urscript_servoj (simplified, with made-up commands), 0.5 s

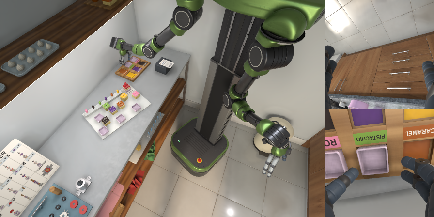R joints 72 35 50 -40 -86 -84, 193 -801 73, 1 -2 -100, 96 28 0, 64, tips 0 -41 145, 12 40 146, -12 39 147. L joints 61 -18 138 -39 -108 -76, 174 520 215, 21 37 -90, -97 16 -16, 126, tips 0 75 145, 12 -74 147, -12 -74 147. Torso joints 714. Base. Camera 773 397 1119, -37 -46 -81, -75 66 -3
right: servoj([1.2598, 0.6033, 0.8711, -0.6985, -1.4924, -1.4734])
right: rq_move(126)
right: set_thumb([0.000, -0.041, 0.145])
right: set_index([0.012, 0.040, 0.146])
right: set_middle([-0.012, 0.039, 0.147])
left: servoj([1.0624, -0.3085, 2.4076, -0.6730, -1.8798, -1.3318])
left: rq_move(0)
left: set_thumb([0.000, 0.075, 0.145])
left: set_index([0.012, -0.074, 0.147])
left: set_middle([-0.012, -0.074, 0.147])
set_torso([0.714])
set_base([0.000, 0.000, 0.0000])

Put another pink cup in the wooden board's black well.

right: servoj([1.0567, 0.4857, 1.1893, -0.6148, -1.7913, -1.0472])
right: rq_move(125)
left: servoj([1.0621, -0.3096, 2.4091, -0.6731, -1.8801, -1.3316])
set_base([0.000, 0.000, 0.0002])
